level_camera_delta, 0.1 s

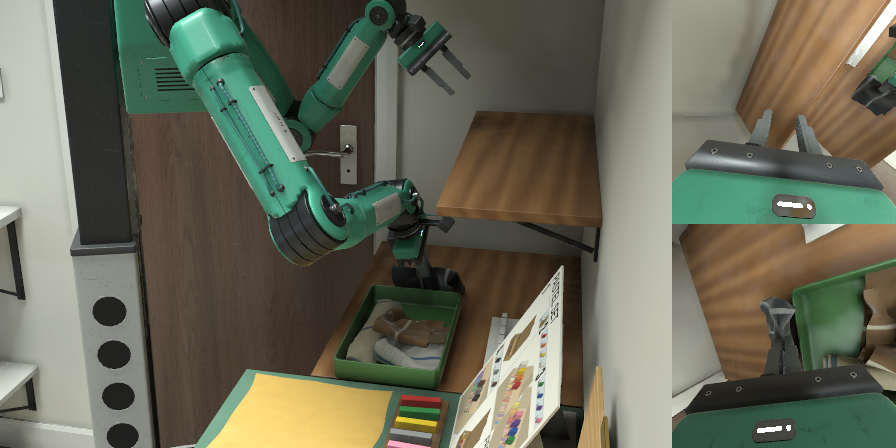R 177 746 1709, 34 87 35, -23 44 -87, 4. L 246 385 1846, 71 69 -17, -71 69 -15, 36. Base. Camera 1629, 0 35 94, 100 1 0

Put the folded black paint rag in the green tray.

R499500496500500500501 L500500500 B500500500
